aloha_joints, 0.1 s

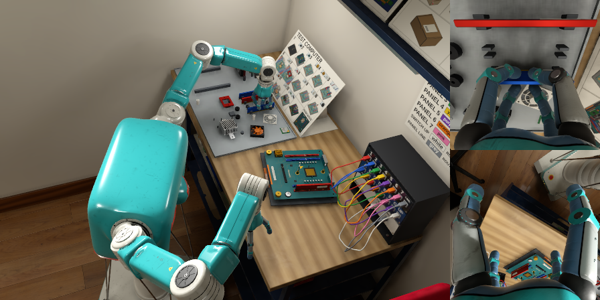R joints 123 66 -82 113 -55 93 149, 367 -176 242, 0 -1 -100, -24 97 -1, 126, tips 0 -73 123, 72 0 123, 0 72 123, -72 0 123. L joints 77 101 -86 81 -73 77 66, 407 628 44, -1 1 -100, 33 94 0, 19, tips 0 15 123, 17 0 123, 0 -17 123, -17 0 123. Torso joints 314. Base. Camera 312 -854 1326, -2 68 -73, 99 9 5
[1.339, 1.757, -1.501, 1.422, -1.272, 1.348, 1.153, 0.15, 0.000, 0.015, 0.123, 0.017, 0.000, 0.123, 0.000, -0.017, 0.123, -0.017, 0.000, 0.123, 2.152, 1.159, -1.426, 1.980, -0.955, 1.616, 2.608, 1.00, 0.000, -0.073, 0.123, 0.072, 0.000, 0.123, 0.000, 0.072, 0.123, -0.072, 0.000, 0.123, 0.314, 0.000, 0.000, 0.000]

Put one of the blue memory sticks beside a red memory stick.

[1.340, 1.757, -1.500, 1.422, -1.272, 1.349, 1.154, 0.09, 0.000, 0.010, 0.123, 0.013, 0.000, 0.123, 0.000, -0.013, 0.123, -0.012, 0.000, 0.123, 2.152, 1.158, -1.426, 1.979, -0.955, 1.616, 2.608, 1.00, 0.000, -0.073, 0.123, 0.072, 0.000, 0.123, 0.000, 0.072, 0.123, -0.072, 0.000, 0.123, 0.314, 0.000, 0.000, 0.000]
